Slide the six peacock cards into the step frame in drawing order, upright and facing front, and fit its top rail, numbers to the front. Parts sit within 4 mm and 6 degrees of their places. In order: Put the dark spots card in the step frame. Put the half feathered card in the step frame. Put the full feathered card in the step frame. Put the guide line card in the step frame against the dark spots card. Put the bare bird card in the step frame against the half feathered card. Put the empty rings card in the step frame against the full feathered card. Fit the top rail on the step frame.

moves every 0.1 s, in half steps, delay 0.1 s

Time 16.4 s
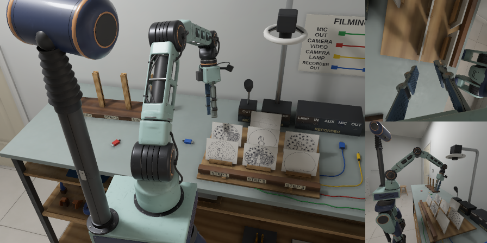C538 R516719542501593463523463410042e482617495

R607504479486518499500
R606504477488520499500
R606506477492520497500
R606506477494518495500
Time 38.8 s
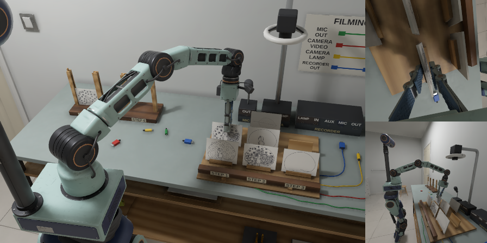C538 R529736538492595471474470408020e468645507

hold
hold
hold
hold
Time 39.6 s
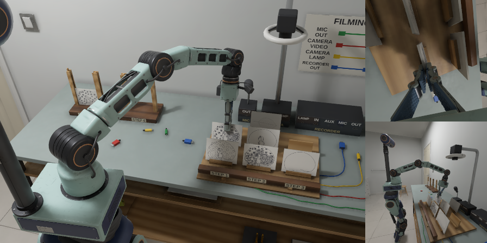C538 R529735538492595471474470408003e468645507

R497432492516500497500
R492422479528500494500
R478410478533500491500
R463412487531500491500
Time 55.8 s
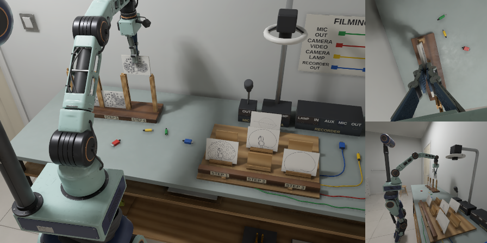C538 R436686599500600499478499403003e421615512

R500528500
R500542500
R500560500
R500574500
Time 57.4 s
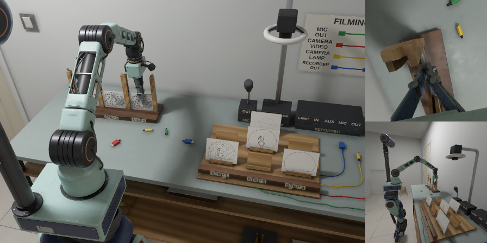C538 R436733599500600500477500403003e421626520

R500504500500500500510
hold
hold
hold
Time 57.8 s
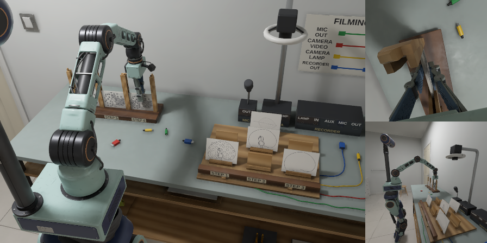C538 R436734599500600500477500403016e421626521

R500484500
R500458500
R500432500500500500506
R500416500
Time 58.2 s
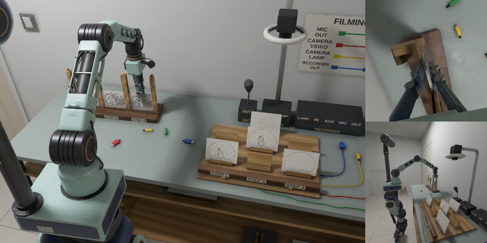C538 R436728599500600500477500403016e421624519

R500410500498500500506e504474480
R500408500
R500408500500500500503
R500414498
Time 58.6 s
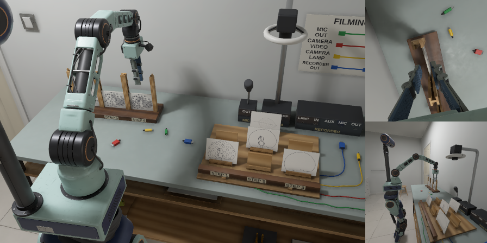C538 R436708599500600500477500403027e421618515

R500424500
R500444500
R500468500
hold
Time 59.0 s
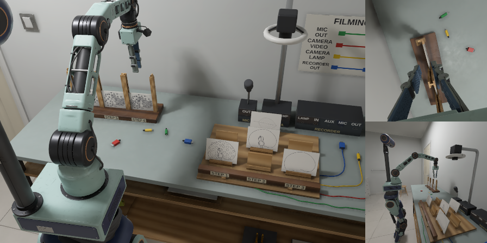C538 R436693599500600500477500403028e420615512

R500498500498500500503
R500502500498500500503
R500500502500500500503
hold
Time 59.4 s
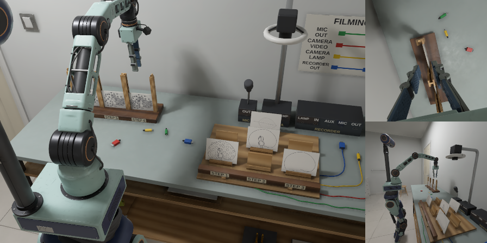C538 R436693599500600499478499403031e420615512

R500500500
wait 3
B500499500
B499494500
B499488500
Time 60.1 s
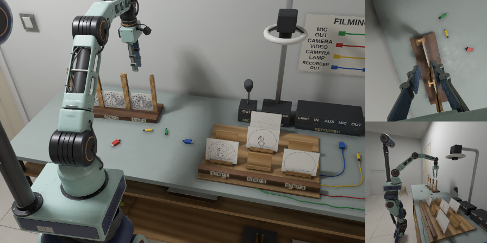C538 R436693599500600500477500403031e421615512

B498481500
B498475500
B497471501
B497469501
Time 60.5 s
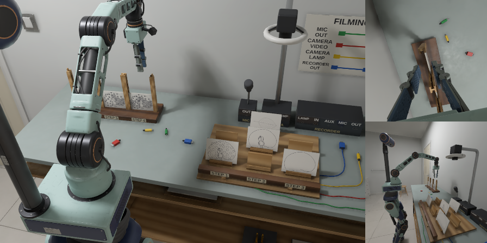C538 R443693597500600500478500403031e428615510

B496467500
R500500500 B496466500
B497467501
B497469501
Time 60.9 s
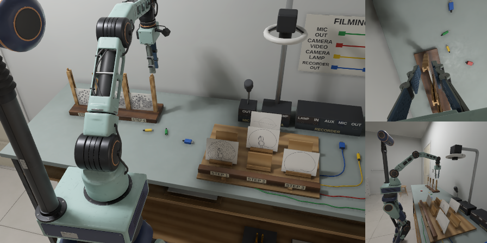C538 R457693592500600500478500403031e441615506

B497472500
B498477500
B499483500
B499489500
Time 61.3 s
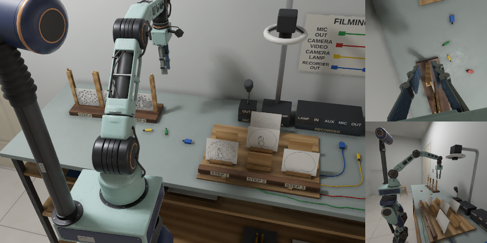C538 R469692589500600500478500403031e453615502

hold
hold
hold
hold
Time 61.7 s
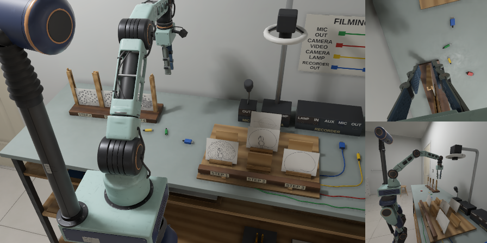C538 R472692588500600500478500403031e456615502

hold
hold
hold
R524508478
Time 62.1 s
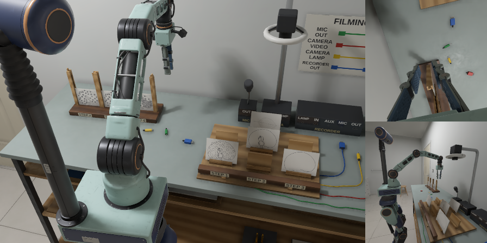C538 R471693588500600500478500402031e456615502

R551516458502498498503
R571520442504498498500
R577522439504498498505
R579524439504498498500
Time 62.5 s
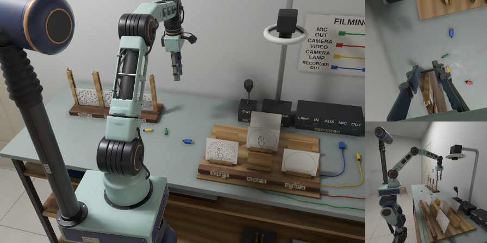C538 R483696578501600502479502402036e459609495

R581526439504496498500
R583524439504496498500
R583524441504498498503
R583524441
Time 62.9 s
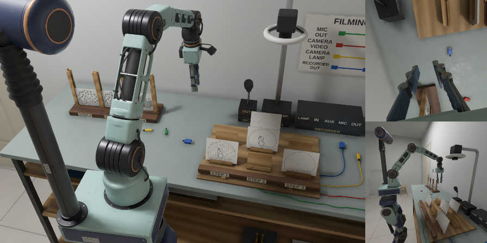C538 R501702565503600505481506402038e464603486

R581526439502498498500
R579526439
R579526437502498498500
R581528437504498498500
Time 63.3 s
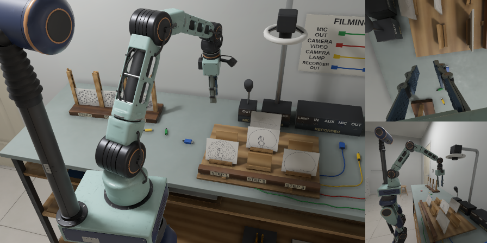C538 R517707554504600507482508402040e470601480

R579528435
R577526435
R575526435
R575524435500502500500
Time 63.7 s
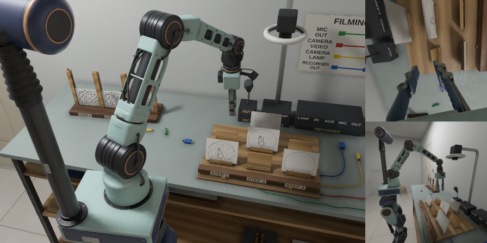C538 R536713538504599509483510402040e478602476

R573524434e542510476
R565520440500502500500
R558518447500504502500
R556516449498504502500
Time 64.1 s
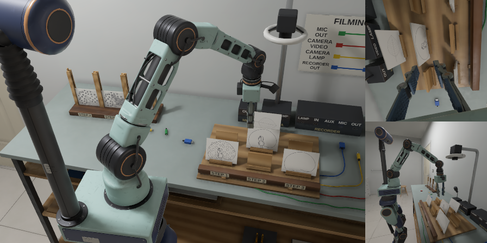C538 R551718524504599509482510402040e487604471

R559516445494504503500
R569514438490504503500
R577514433484506505500
R580510431481506508500
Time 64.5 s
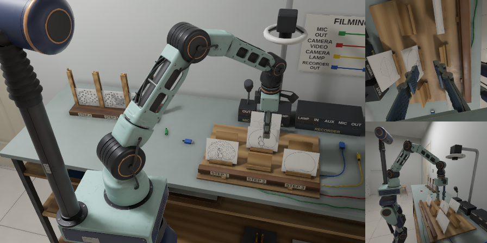C538 R563721513502600506479506402040e495609470

R581506433477506508500
R585504436472506506500
R584504447472506504500
R569504460476504504500
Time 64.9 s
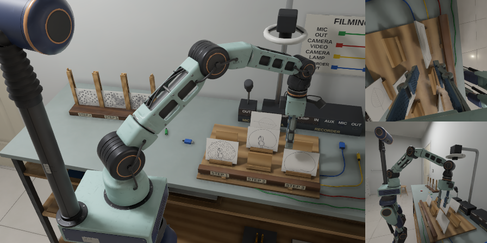C538 R581723498495599489475488404040e508624472

R550502474480504502500
R525500490
R508500497496500498500
hold
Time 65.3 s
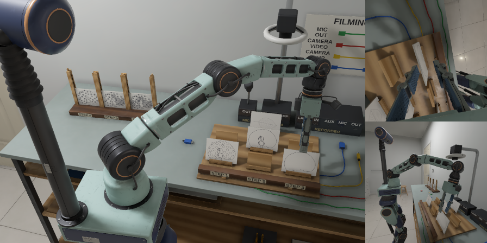C538 R592723492492597475473474407040e517641475

hold
hold
hold
R500518500
R502534500502500500497
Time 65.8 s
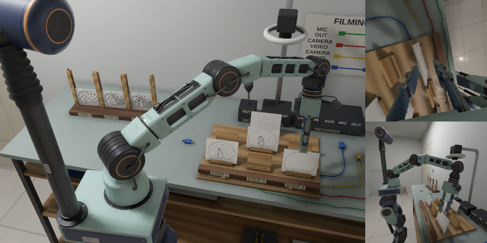C538 R592723492493597475473474407040e517641475

R502544500
R502542500502500500494
R500540500
R500532498
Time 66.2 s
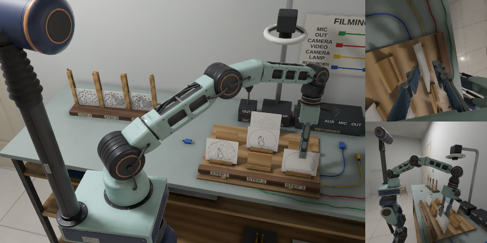C538 R592732492493597476473475407033e518644475

R500518500
hold
hold
R500500500500500500466
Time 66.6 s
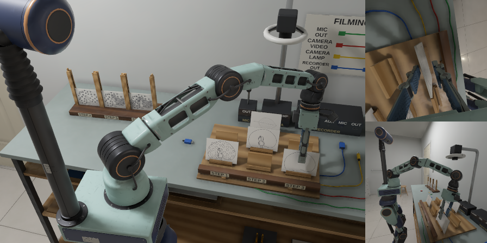C538 R592736492493597476473475407034e519645476

hold
hold
hold
hold
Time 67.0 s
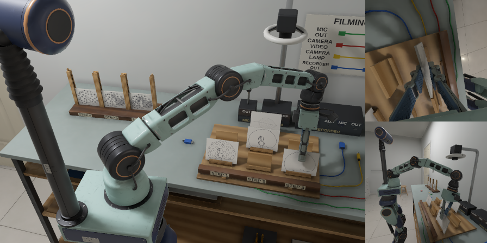C538 R592736492493597476473475407009e519645476

hold
hold
hold
hold
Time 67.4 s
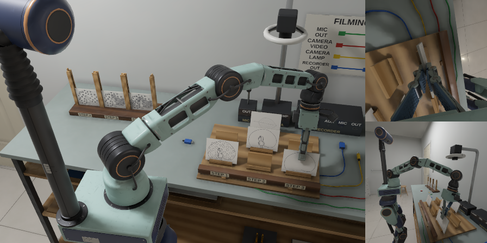C538 R592736492493597476473475407003e519645476

hold
R502486504
R503474506
R498474504500498500500
R492476499502498498500
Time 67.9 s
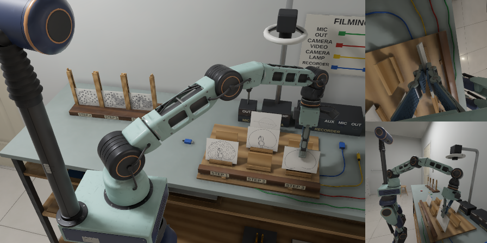C538 R593733492493597476473475407003e519645476

R479470492506496496500
R463460485510494495500
R444448485515492493500
R433442490517490490500
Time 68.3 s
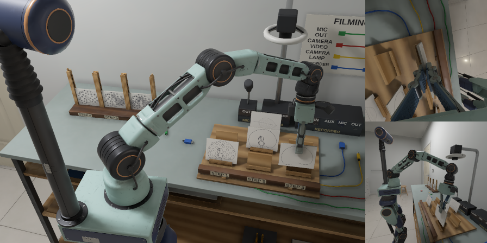C538 R587725490497598482476481405003e513631474

R420442509517490492500
R412448532518492494500
R412454548518496496500e429432468
R413460558516498499500e435446473
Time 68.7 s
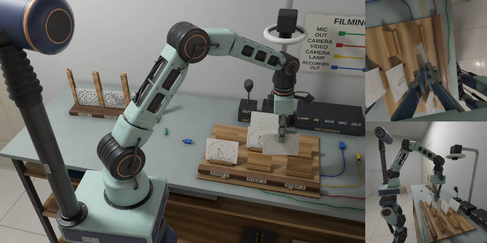C538 R569713494506600496481497402003e495607466

R417466561510498499500
R418470569506500499500
R418472571504500502500
R420474569504500502500
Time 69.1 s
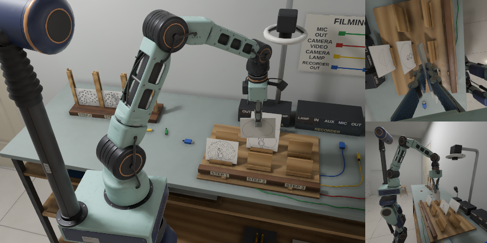C538 R551706508508600503482504402003e481597463

R419476567504502502500
R420474569
R416474569
R415476567500502502500
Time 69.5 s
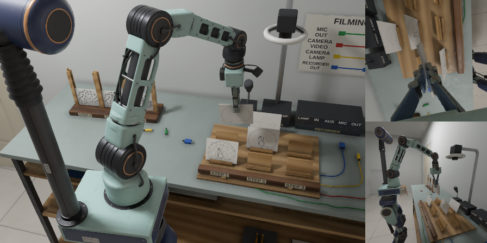C538 R533700524507600505481506402003e471594464

R415478567
R417478565500502502500
R415480564
R413480564500502502500
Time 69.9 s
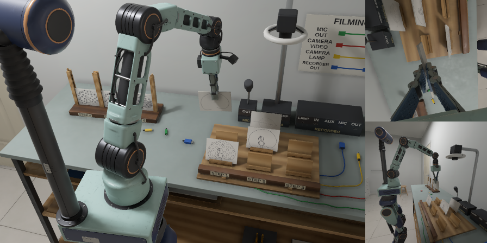C538 R514695538507600504479506402003e464593466

R411480562498504502500
R411480564498504502500
R411480562498502502500
R411482560498502502500
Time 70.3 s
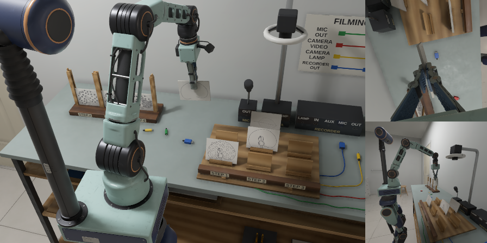C538 R495690552506600503477504403003e459593471

R411482560
R409482560498502502500e487516535
R407482560e487520539
R411484560500500502500e482524542
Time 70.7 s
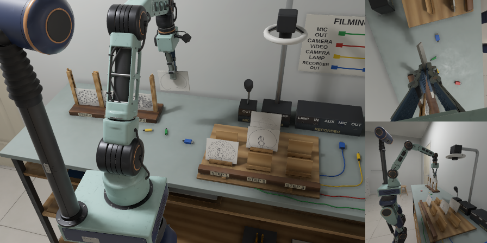C538 R475686565505600500476502403003e455596479

R409484560500500504500
R409484560500500504500
R411484562500498504500
R411486564
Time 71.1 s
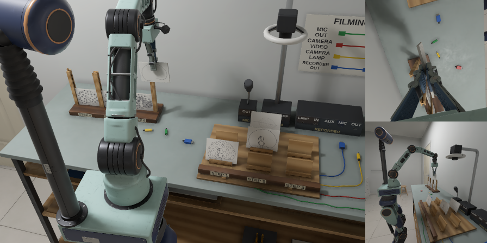C538 R457683577503600500476501403003e451603489

R413488564500500504500
R417488561
R434490552502498502500
R455494536502498502500
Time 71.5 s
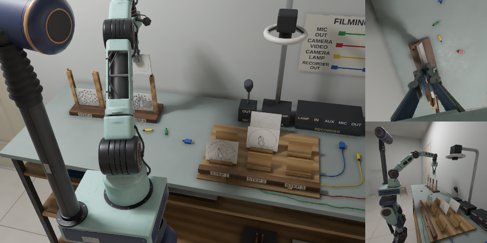C538 R436680592501600499476500403003e444615503

R477496518
hold
hold
R502500500
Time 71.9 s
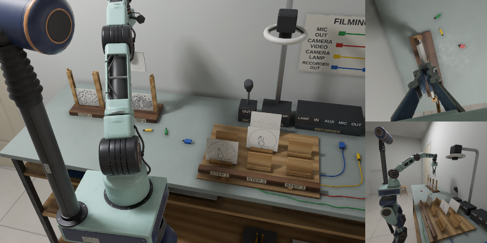C538 R432679595500600500477500403003e440622508

hold
B500503500
B501507500
B501511500
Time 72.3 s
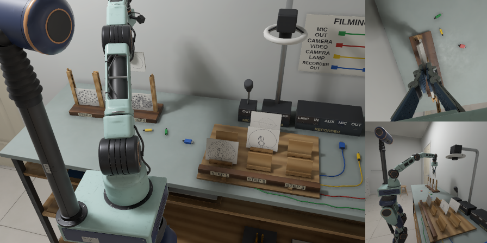C538 R432679595500600500477500403003e440622508

B502516500
B502520500
B502524500
B503527500
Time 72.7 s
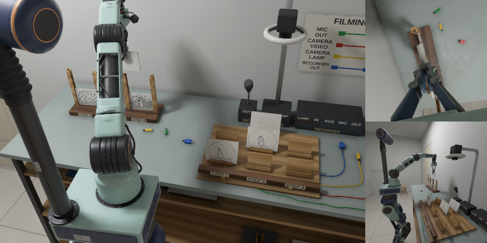C538 R424679598500600500477500403003e434622510

B503530500
B503532500
B503535500
B504536500
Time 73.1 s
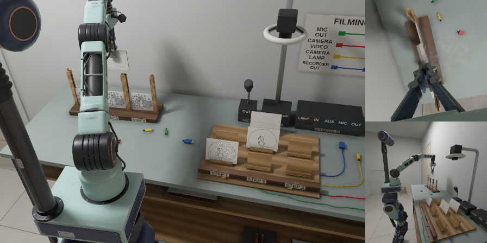C538 R411679602500600500477500403003e421622514

B504537500
B504537500
B504537500
B504536501
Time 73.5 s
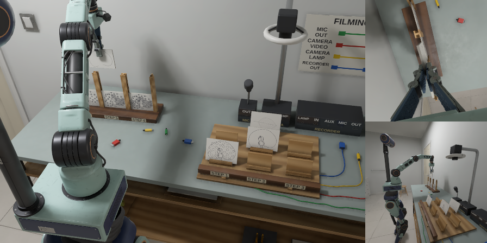C538 R396679606500600500477500403003e406622519

B503534501
B503532500
B503530500
B503527500
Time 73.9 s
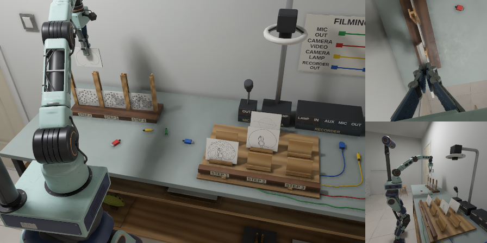C538 R381679611500600500477500403003e391622523

B502523500
B502519500
B502515500
B501510500
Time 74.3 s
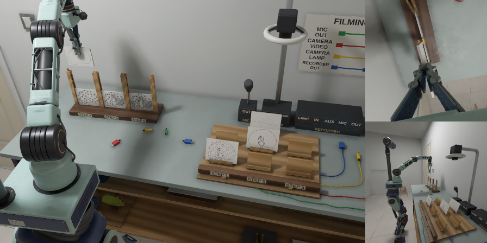C538 R372679613500600500477500403003e381622526

B500506500
hold
hold
hold
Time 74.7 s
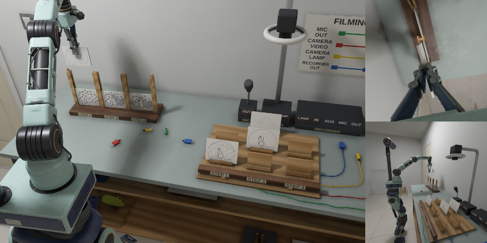C538 R369679614500600500477500403003e378622527

hold
hold
R502516500
R504530502
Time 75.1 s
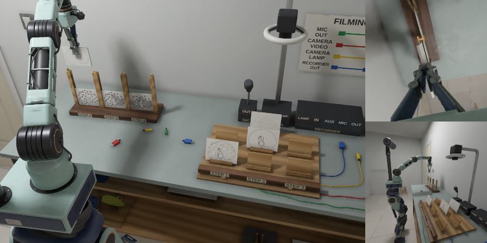C538 R369679614500600500477500403003e378622527

R504534502
R502532502
R500532500
R500534500
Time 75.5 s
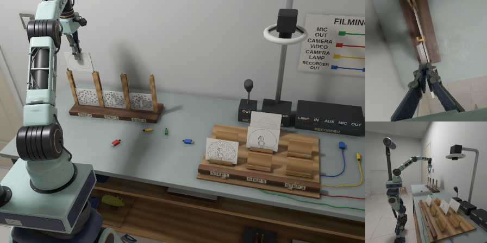C538 R370686614500600500477500403003e379621527

R500552500500500500500
R500572500
R500582500
R500576500
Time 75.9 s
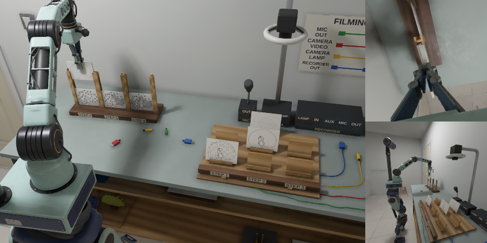C538 R370700614500600500477500403003e379622527

R500556500
R500534500
R500514500
hold
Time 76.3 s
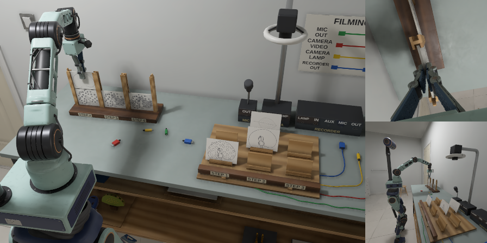C538 R370711614500600500477500403003e379623528

hold
R500500500500500500510
hold
hold
hold
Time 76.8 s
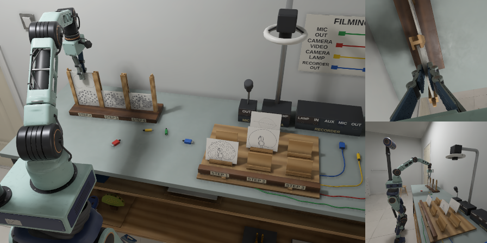C538 R370711614500600500477500403010e379623528

R500496500500500500505
R500476500
R500452500500500500506
R500436498
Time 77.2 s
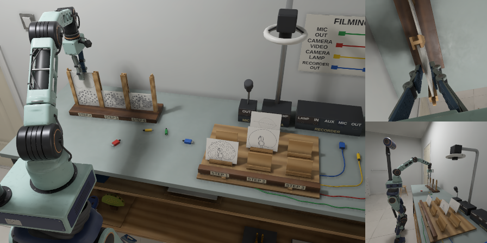C538 R370709614500600500477500403021e379623528

R498432498500500500503
R498442500
R500462500
R500482500
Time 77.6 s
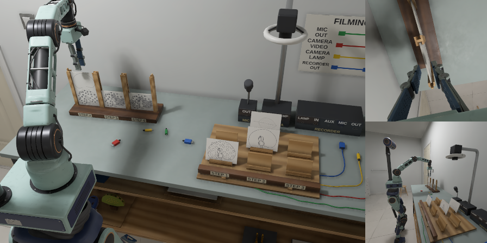C538 R370696614500600500477500403029e378621526

hold
hold
hold
hold
B500497500
